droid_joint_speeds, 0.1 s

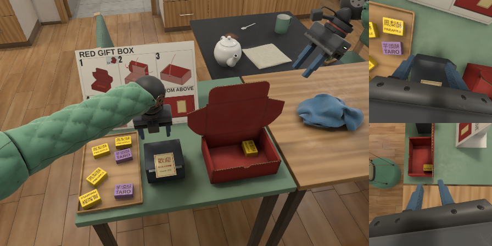R joints 107 47 -87 80 -55 90 -63, 867 -270 1101, -4 52 -86, 98 17 6, 34. L joints 117 35 -118 93 103 -69 48, 887 172 911, 21 -2 -98, -7 -100 1, 71. Torso joints 467. Base. Camera 267 191 1566, 70 -13 -71, -20 -98 -2

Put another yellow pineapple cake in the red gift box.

[0.02, -0.01, 0.01, -0.02, 0.01, 0.02, 0.00, 0.69, -0.09, 0.09, -0.05, -0.30, 0.03, 0.02, -0.39, 0.36, -0.017, 0.000, 0.000, 0.00]
